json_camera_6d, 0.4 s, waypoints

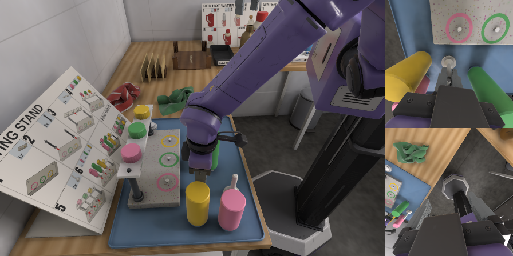R 200 -438 729, 1 76 65, 67 -49 55, 94. L 23 130 532, 1 75 66, 13 -65 75, 13. Camera 529, -1 -76 -66
{"right": {"position": [0.200, -0.438, 0.729], "rotation": [-0.739, -0.434, 0.515, 0.673, -0.489, 0.554], "gripper": 0.094}, "left": {"position": [0.023, 0.130, 0.532], "rotation": [-0.991, -0.079, 0.106, 0.132, -0.652, 0.746], "gripper": 0.013}}

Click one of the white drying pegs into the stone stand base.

{"right": {"position": [0.200, -0.438, 0.729], "rotation": [-0.739, -0.434, 0.515, 0.673, -0.489, 0.554], "gripper": 0.094}, "left": {"position": [0.021, 0.112, 0.518], "rotation": [-0.991, -0.079, 0.105, 0.131, -0.652, 0.747], "gripper": 0.000}}
